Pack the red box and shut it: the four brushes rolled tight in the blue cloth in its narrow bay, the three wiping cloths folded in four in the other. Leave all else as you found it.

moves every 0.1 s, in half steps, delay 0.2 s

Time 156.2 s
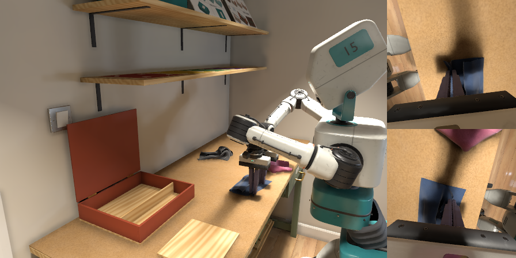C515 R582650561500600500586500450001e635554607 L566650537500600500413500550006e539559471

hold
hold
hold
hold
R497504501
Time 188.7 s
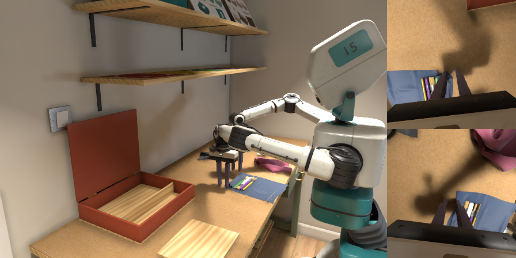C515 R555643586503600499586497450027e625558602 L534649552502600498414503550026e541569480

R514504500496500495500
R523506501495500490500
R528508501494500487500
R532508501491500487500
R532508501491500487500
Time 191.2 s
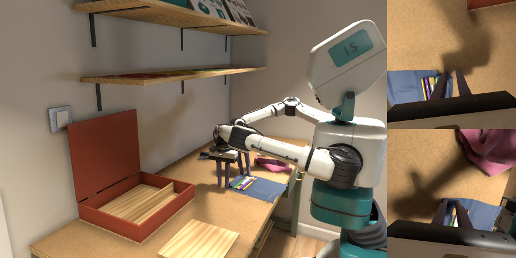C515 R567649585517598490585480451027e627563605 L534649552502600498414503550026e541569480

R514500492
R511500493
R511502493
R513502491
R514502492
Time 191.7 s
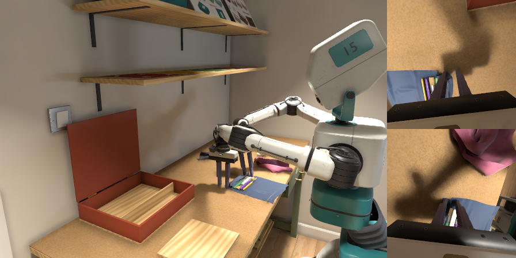C515 R571649583517598490585480451027e629562607 L534649552502600498414503550026e541569480

R514502492498500499500
R514500492
R514500492
R511500493
R511500493
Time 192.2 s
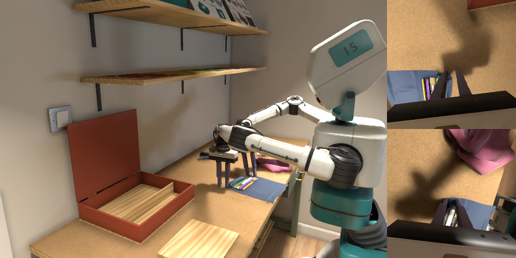C515 R574649581517598490585480451027e632562608 L534649552502600498414503550026e541569480

R510500495
hold
hold
hold
hold
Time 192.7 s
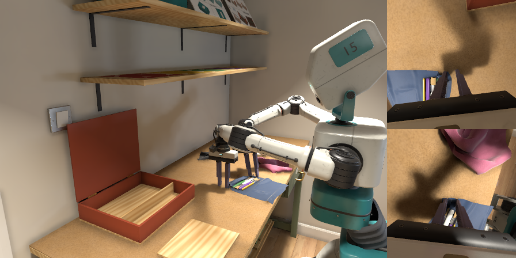C515 R576649580517598490585480451027e633562609 L534649552502600498414503550026e541569480

R497502501
R490502505
R485502509
R482504510
R481504512
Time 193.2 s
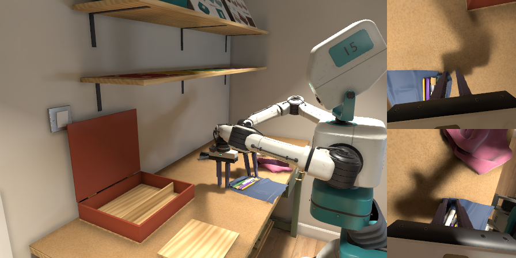C515 R575649581518598490585479451027e633562608 L534649552502600498413503550026e541569480

R481506512
R482506510
R482506510
R481508512
R481506512
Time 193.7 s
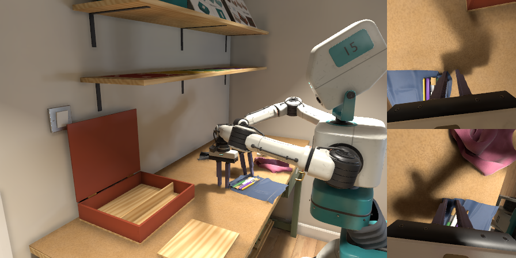C515 R570649583518598489585479451026e629564607 L534649552502600498414503550026e541569480

R481506512
R482508510
R482508510 L500500500
R481506512
R481508512
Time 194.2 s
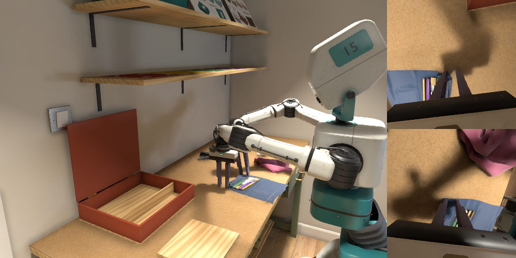C515 R565649586518598489585479451026e626565605 L534649552502600498414503550026e541569480

R481508512
R481506512
R481508512
R482508510
R484508511
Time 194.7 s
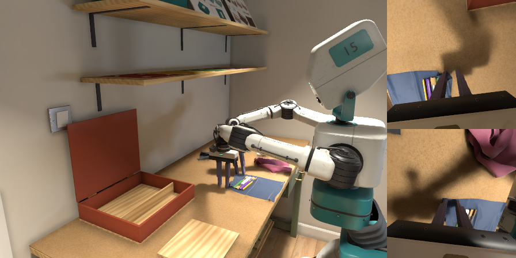C515 R560649589518598489585479451026e621567602 L534649552502600498414503550026e541569480

R485508509
hold
hold
hold
hold
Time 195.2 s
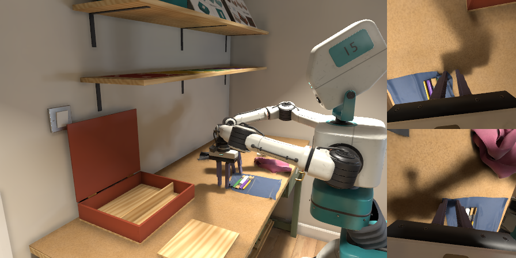C515 R557649591518598490585479451026e619568601 L534649552502600498414503550026e541569480

R494504501504500505500 L502500504
R490502501505500510500 L503500507
R484500499508500514500 L506500509
R478500498509500515500 L508500510
R474502496509500515500 L508502510
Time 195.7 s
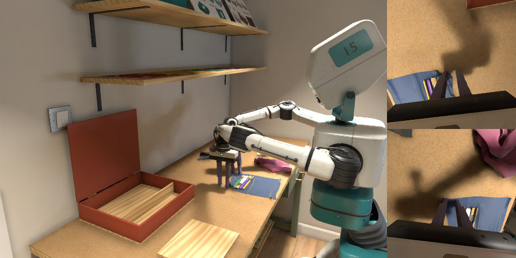C515 R556649591513599493586485450027e620568602 L535649553502600498413503550026e541569480

R476506497508500514500 L505504508
R487508499 L502506504
R496508500 L501506503
hold
R500506500
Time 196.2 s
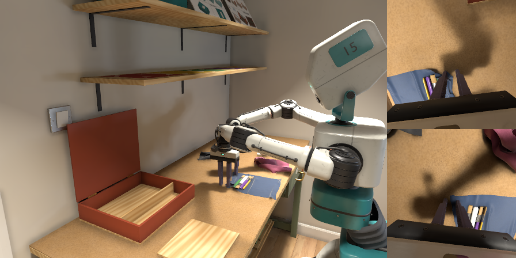C515 R551650590502600499586498450027e622566603 L536649555502600498414503550026e543570482

hold
hold
L498502499
L498506499
L500508500
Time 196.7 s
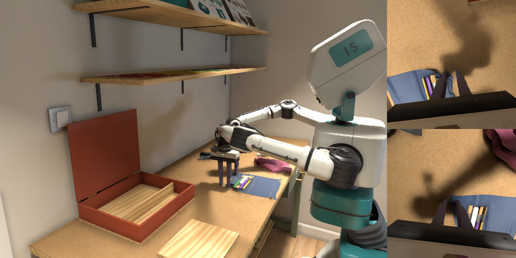C515 R551650590502600499586498450027e621566603 L536650555502600498414503550026e543570482

L500508500
R500508500 L500508500
hold
hold
L500508500500500500500
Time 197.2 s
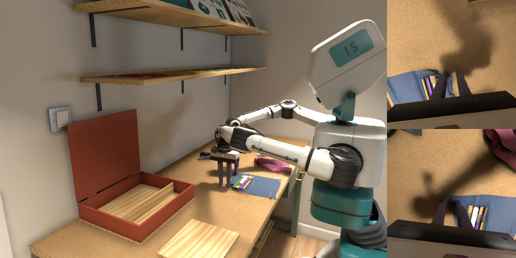C515 R551650590502600499586498450027e621566603 L536650555502600499413503550026e542571482

hold
hold
hold
hold
R501508498500500500495 L500508500500500500495
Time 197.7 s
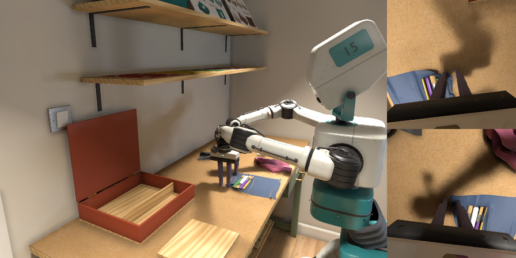C515 R551650590502600499586498450027e621567603 L536650555502600499413503550026e542571482

R504508498 L503508499
R505508496500500500489 L504508498500500500489
R505508496 L507508497
R507508497500500500484 L508508495500500500484
R506506499500500500500 L504508498
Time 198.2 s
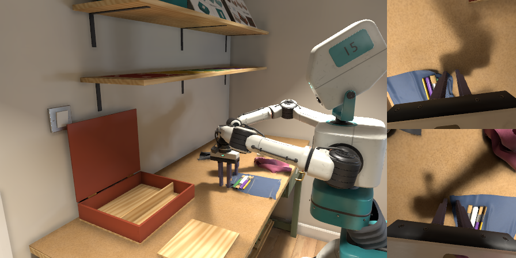C515 R551650590502600499586498450019e622566603 L537650555503600499413503550019e542571482

R506508499501500498497 L504508498499500502497
R508508498 L505508496
R508508498499500497495 L505508496498500499495
R508508498 L506508494
L505508496
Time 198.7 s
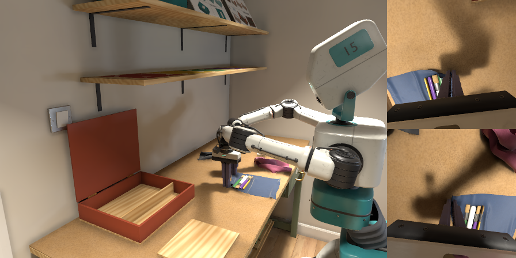C515 R552650589501600499586499450002e623566603 L538650554502600499413502550001e542570481

R506506499
hold
hold
R503508499
hold
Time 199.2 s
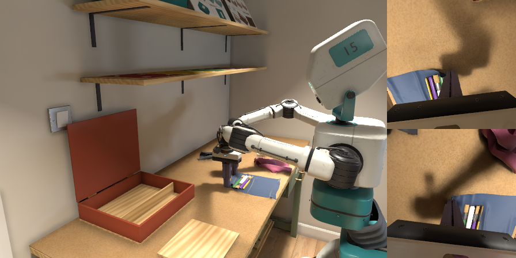C515 R553650589502600499586498450002e623566604 L538650554502600499413502550001e541570480

hold
hold
R502506501502500501500 L497508498501500503500
R501504503502498504500 L490504496502500504500
R501500506503498507500 L483500496503502507500
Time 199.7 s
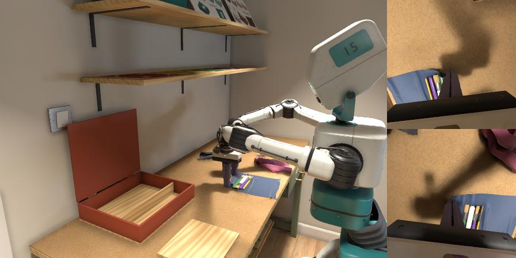C515 R553650589502600499586498450002e623566604 L538650554502600499413502550001e541570480

R497496508504500509500 L476496497504502509500
R495494508504500509500 L476494501504500509500
R492494509502500508500 L475494503505500508500
R489496510503500507500 L473496504506500506500
R489498510501500506500 L472496503507500504500
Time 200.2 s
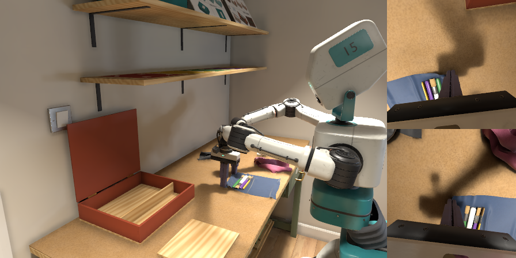C515 R552649590494600502587506450002e627565606 L533649553495600503414494550001e540568478

R489498507500500507500 L473498504507500504500
R489498510502500508500 L476498504507500504500
R493498507503500507500 L480498502504500505500
R496498507 L485498502502500504500
R498500506
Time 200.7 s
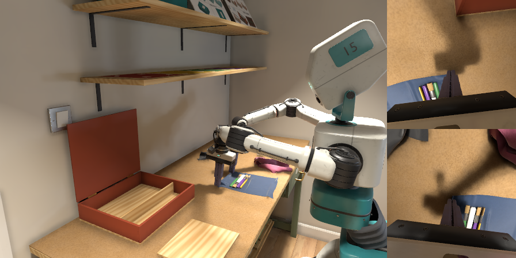C515 R549648592488599504586512451002e628565607 L527648554491599509414488550001e538568475

R500502504500500500500
hold
hold
R503496502502500501500 L501496498501500503500
R508490503 L503490499
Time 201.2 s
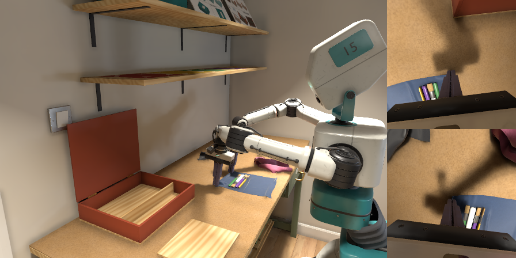C515 R548648593486599503586513451002e629565607 L525648555490599510414487550001e538568475

R511484505503500502500 L507484500502500504500
R513480506504502505500 L510480499502500504500e502476494
R514478504504502505500 L511478498501500506500
R514478504505500503500 L511476498503500507500
R515480502504500505500 L512480496504500505500
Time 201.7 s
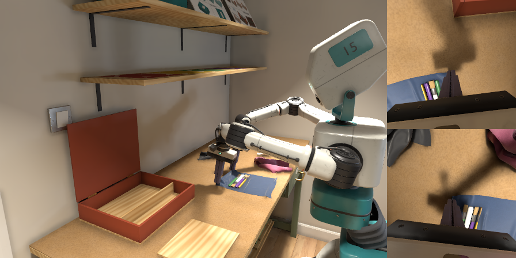C515 R550644593483598505585517451002e632563609 L527644555487598512415483550001e538565473

R515480498502500504500 L511480493504500505500
R517480496502500504500e521482504 L514480490501500506500
R516482494504500505500 L514480490503500507500
R516482494503500507500 L512482489504500505500
R518482495503500507500 L515482488504500505500
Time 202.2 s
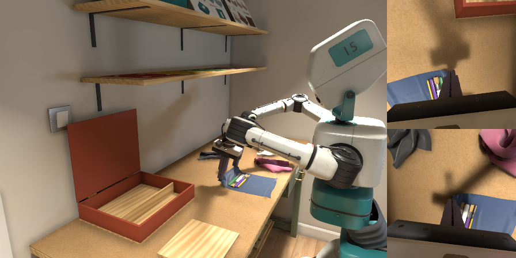C515 R554639592478597507584523451002e638559610 L531639554482597516416477549001e538560470

R519484493503500507500 L515484488504500505500
R519488493503500507500 L516488486505498508500
R520490491503500507500 L517490487505498508500
R521490492505500508500 L517490487505500508500
R521492492505500508500 L517492487505500508500
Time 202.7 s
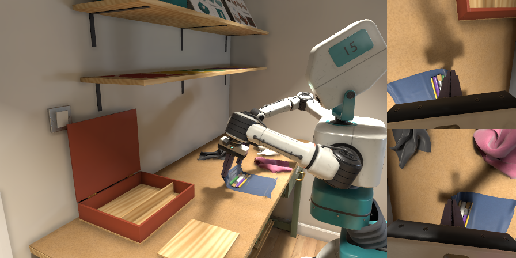C515 R558635590471595509583530452002e645557612 L535635552477595521418469548001e537555466

R521496492505500508500 L519496486505500508500e505480489
R521500492504500509500 L519502486506500509500
R520502491505500510500 L519502486506500509500
R516504494505500508500 L515504488503500507500
R512504496502500504500e513496501 L509502489502500504500
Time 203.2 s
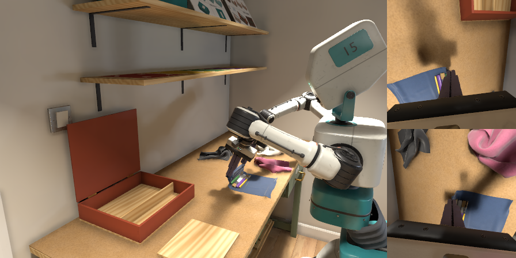C515 R564633587462592512580539454002e653558614 L540633549470592527420461546001e538551462

R508502498501500503500 L504502493
hold
L499500497499500502500
hold
hold
